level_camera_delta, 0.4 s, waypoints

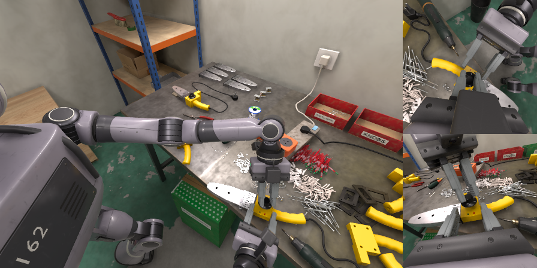R 128 545 213, 41 33 85, 90 1 -44, 50. L 144 516 240, -3 87 -50, -100 -1 5, 21. Camera 1341, -6 70 71, 100 8 0

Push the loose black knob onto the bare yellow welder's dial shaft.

R500501500499500500490 L500503500500500500479
